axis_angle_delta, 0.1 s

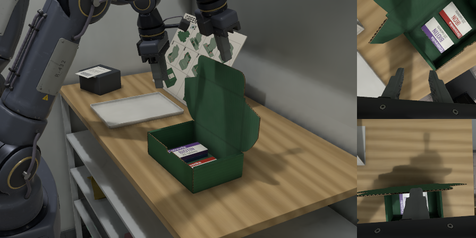R 611 -124 1102, 34 2 -94, 7 -100 0, 0. L 506 27 1008, 17 -3 -99, -65 -75 -9, 42. Base. Camera 17 -1002 1411, 42 80 -42, 89 -46 0

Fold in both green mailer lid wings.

right position: 0.0 0.0 0.0; gripper: 0.0
left position: 0.1 1.6 1.4; rotation: 0.12 0.00 -0.99 9.1
base: 0.0 0.0 0.0
